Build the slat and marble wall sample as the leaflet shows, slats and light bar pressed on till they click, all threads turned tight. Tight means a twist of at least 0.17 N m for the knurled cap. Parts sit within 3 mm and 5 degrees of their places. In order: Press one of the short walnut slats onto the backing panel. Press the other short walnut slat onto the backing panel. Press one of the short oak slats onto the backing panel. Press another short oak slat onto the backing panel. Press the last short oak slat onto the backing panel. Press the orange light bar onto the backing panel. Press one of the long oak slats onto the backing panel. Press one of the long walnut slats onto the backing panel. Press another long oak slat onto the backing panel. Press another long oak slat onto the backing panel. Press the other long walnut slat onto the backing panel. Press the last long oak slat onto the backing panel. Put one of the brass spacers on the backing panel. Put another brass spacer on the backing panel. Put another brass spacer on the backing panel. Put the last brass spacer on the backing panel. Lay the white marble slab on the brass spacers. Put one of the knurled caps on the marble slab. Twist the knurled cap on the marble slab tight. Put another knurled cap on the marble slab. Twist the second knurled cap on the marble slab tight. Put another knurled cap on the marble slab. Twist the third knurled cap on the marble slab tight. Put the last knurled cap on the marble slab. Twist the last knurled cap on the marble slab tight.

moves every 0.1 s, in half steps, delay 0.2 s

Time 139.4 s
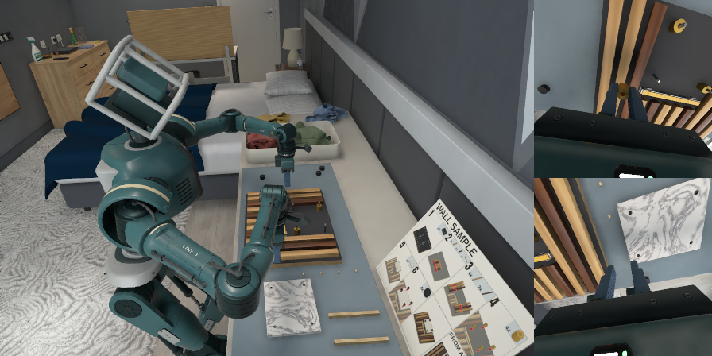C532 R498688438500600499504499400027e480637366 L513688535500600500503500400018e457641588

R500498500 L513524451
L506528471
L502518489
L500506497
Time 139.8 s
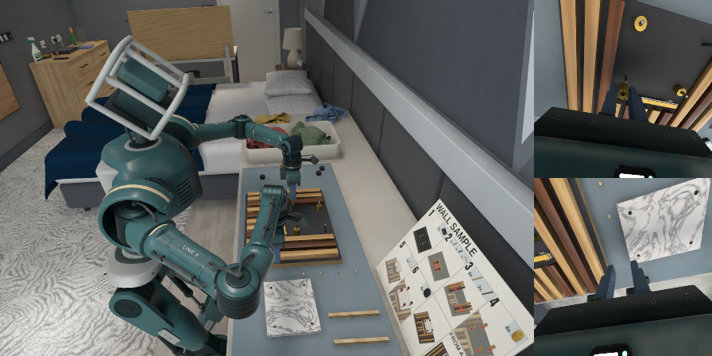C532 R498688438499600499504499400027e480638366 L517692520500600500503500400018e468643578

hold
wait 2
L500504500
L500508500
L500510500
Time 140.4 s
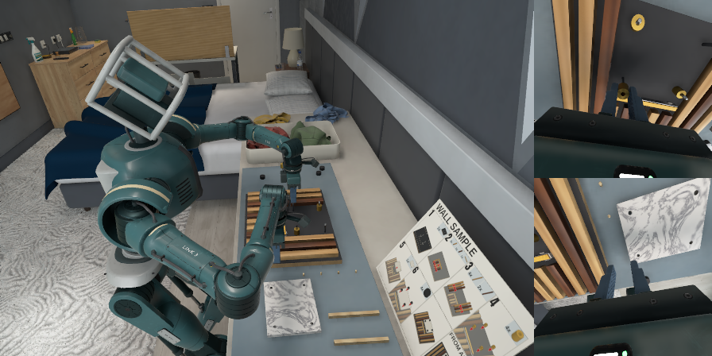C532 R498688438499600499504499400027e480638366 L517694519500600500503499400018e468645577

L500510500
L500510500
L500508500
L500504500
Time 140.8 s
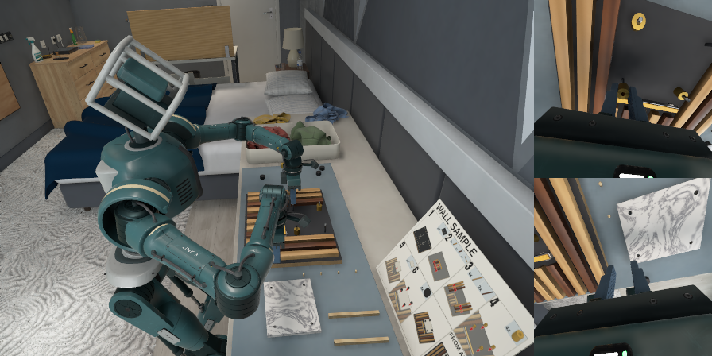C532 R498688438499600499504499400027e480638366 L517696519500600499503499400018e468645577

hold
hold
L500516500
L500532500
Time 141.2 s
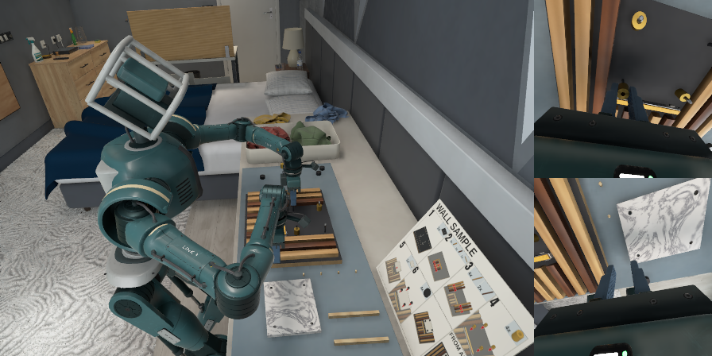C532 R498688438499600499504499400027e480638366 L517697519500600500503500400018e468646577

L500538500
L502532501
L500522500
L500514500
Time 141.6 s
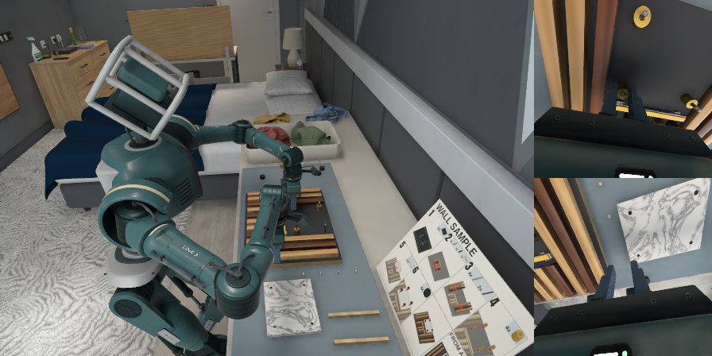C532 R498688438499600499504499400027e480638366 L517703519500600500503500400018e468648577

L500506500
hold
hold
L500502500500500500510
L500502500500500500508
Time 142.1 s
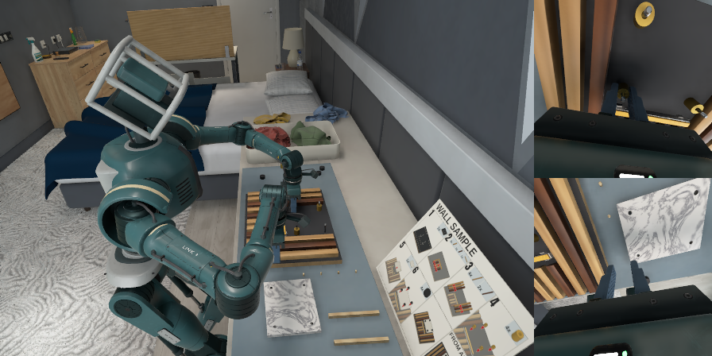C532 R498688438500600499504499400027e480638366 L517706519500600500503500400018e467649577

hold
hold
L500486500
L500464500
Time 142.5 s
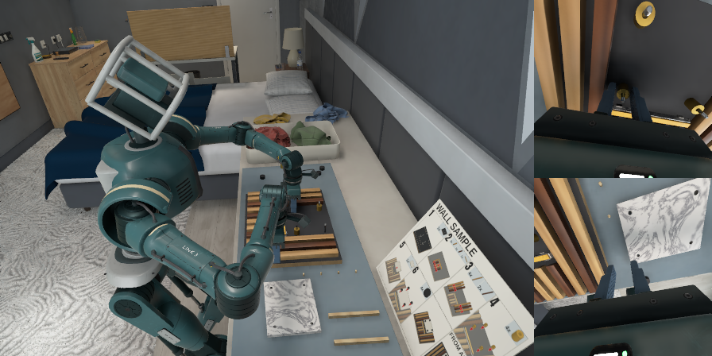C532 R498688438499600499504499400027e480638366 L517706519500600500503500400026e467650577

L500442513
L497434534
L496444566499498502504
L493464594
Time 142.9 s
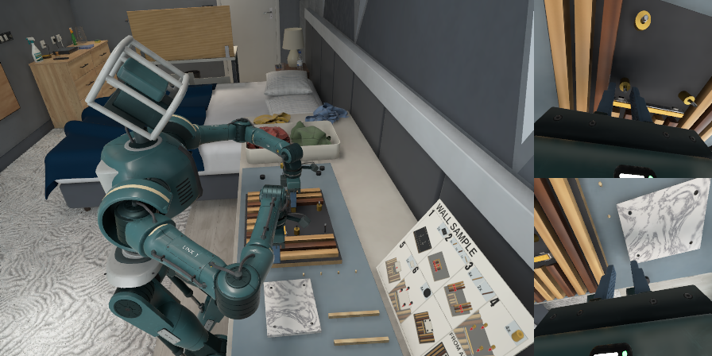C532 R498688438499600499504499400027e480638366 L517697521500600500503500400026e467647578

L491482611500500500500
L489490617
L492494617
L492498617
